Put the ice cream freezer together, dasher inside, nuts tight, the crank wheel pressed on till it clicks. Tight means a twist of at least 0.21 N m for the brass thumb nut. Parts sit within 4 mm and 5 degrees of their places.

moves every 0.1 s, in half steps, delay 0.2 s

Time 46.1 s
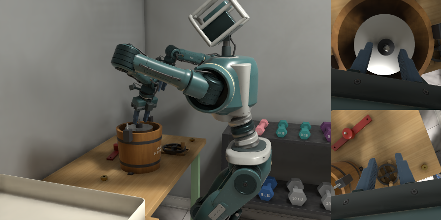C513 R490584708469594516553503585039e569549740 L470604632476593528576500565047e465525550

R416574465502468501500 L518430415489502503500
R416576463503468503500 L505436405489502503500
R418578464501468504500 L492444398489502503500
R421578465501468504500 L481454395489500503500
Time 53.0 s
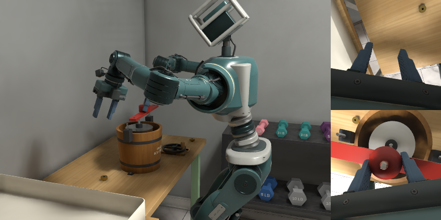C513 R474590630463593497491500600054e512546706 L441580555466594500577528558047e496541491

R481504508501502502500
R476506509
R478506509499502502500
R479506508
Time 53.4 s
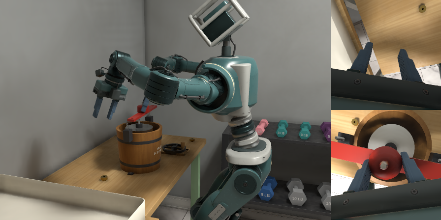C513 R471592631463593497492499600054e512547706 L441580555466594500577528558047e496541491

R481506508499502502500
R489508503
R496510501
R500512500
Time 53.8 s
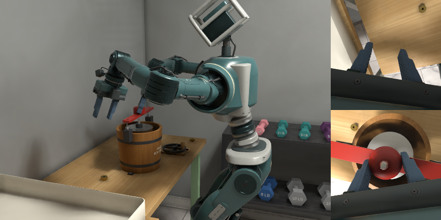C513 R468593633462592497492500600054e512549707 L441580555466594500577528558047e496541491

R502514499
R502520501
R502524499
R500522500
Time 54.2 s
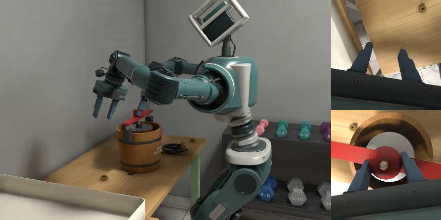C513 R467597633461592497492500600054e512550707 L441580555466594500577528558047e496541491

R500518500
R500508500
Re499496498
hold
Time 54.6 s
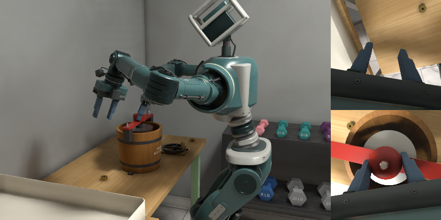C513 R467602633461592497492500600054e512553707 L441580555466594500577528558047e496541491

hold
R500502500500500500517
hold
hold
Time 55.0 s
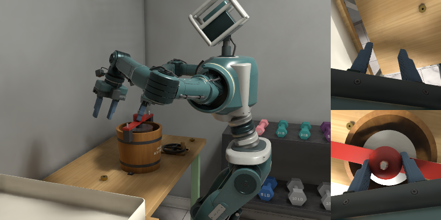C513 R467602633461592497492500600054e512553707 L441580555466594500577528558047e496541491

hold
hold
hold
R511478501 L498522513501494498500
R522454504500500500478 L493546527503486495500
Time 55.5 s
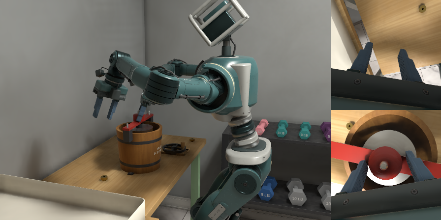C513 R467602633461592497492500600071e512553707 L441580555466594500577528558047e496541491

R534436517499498498500 L489570541503478491500
R544438535500496494500 L487584548505474488500e451478544
R553462559502496491500 L488590552506472486500e447480551
R563494577503496489500 L488590552507472488500e444486558
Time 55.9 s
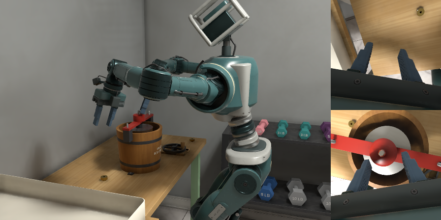C513 R473592635462592497492500600052e513549709 L439591561471596498571523567047e492539494

R568516586503494489500 L489592553507472488500e443498561
R566530587502494491500 L489592553505474488500
R563538585502496491500e593522568 L489592553505474488500
R561542584503496489500e597518561 L487590554507472488500
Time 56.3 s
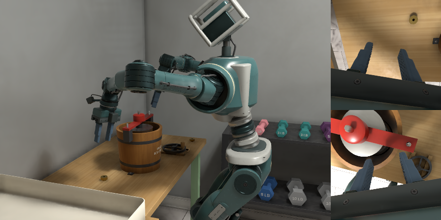C513 R485591651469595497488499599049e526548722 L437610572481598497558514581047e480536506

R560546582503494489500e603518553 L487590554507472488500
R558550581501494489500 L486590552507472488500
R556550581502496491500 L489588553505472488500
R554552582503496491500 L488584552505474488500
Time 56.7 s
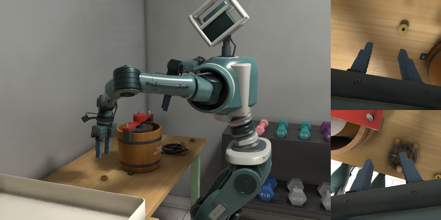C513 R498600669476597497484499599049e546552735 L434630583491600497541506591047e469541521

R553554580503494491500 L490570543505480490500
R553556578502494491500 L492550529504486493500
R556558577502496491500 L496524516
R558558575503496491500
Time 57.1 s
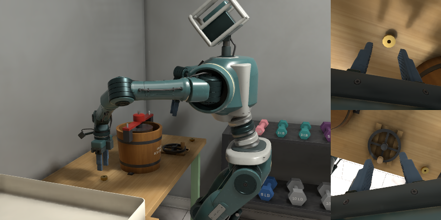C513 R511613688483599497480499598049e576557741 L432647593500600500524500597047e462553536

R555560573503496491500 L498500501501498502500
R551562574503496491500
R550566575502494491500 L499500498500500500500
R549568573502494491500
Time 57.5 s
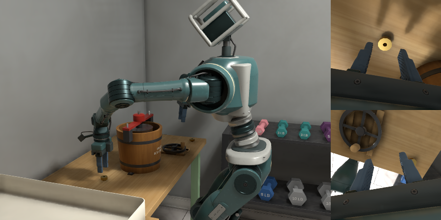C513 R521624701489599498477499597049e590557739 L432648594500600500523500597047e462554537

R548572569503496491500
R544574562503496491500
R533566547502496493500
R519550530501498496500
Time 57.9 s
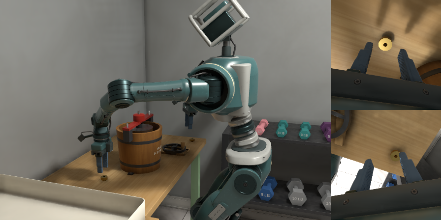C513 R532639716497600500473499596049e600555737 L432648594500600500523500597047e462554536

R508526512501498498500
R501510504
hold
hold
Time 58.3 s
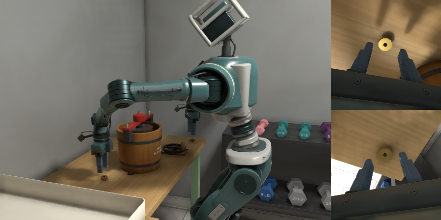C513 R535648722500600500471500596049e600556737 L432648594500600500523500597047e462554536

R502508499500510500500 L501506502500492500500
R504520499500518500500 L502512501500484500500
R504532499499520498500 L504518499500476500500
R504540499500516500500 L504522499500474500500
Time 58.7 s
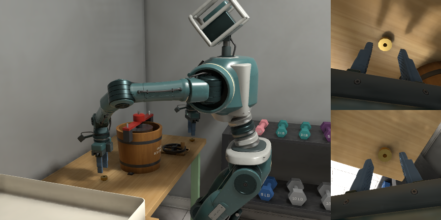C513 R536649722500600500475500597049e600556737 L432649594500600500520500598047e462554537

R501538498500508500500 L502532499500480500500
R502530499 L500538500
R500516500 L500536500
L500524500500500500500
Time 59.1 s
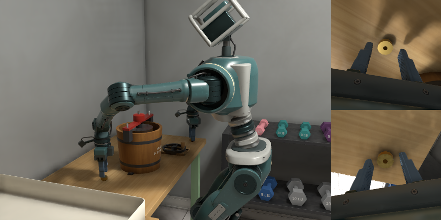C513 R536657721500600500484500599049e597558738 L433654594500600500504500600047e461556538

L500512500
L500504500
hold
R500500500500500500460 L500500500500500500460
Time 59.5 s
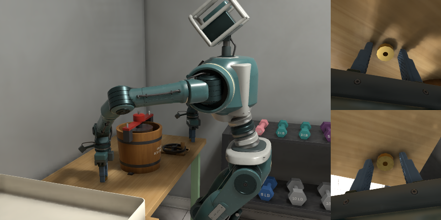C513 R536658721500600500484500599049e596559738 L433659594500600500504500600047e461560539

R500500500500500500460 L500500500500500500460
R500500500500500500460 L500500500500500500460
R500500500500500500464 L500500500500500500466
hold
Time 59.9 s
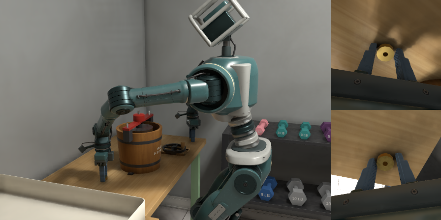C513 R536658721500600500484500599032e596559738 L433659594500600500504500600030e461560539

hold
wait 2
R497474497 L500476500e500480494
R491446492500498500500 L502448499e500464487
R475426474500494500500e511488497 L502420501500496500500e504452480
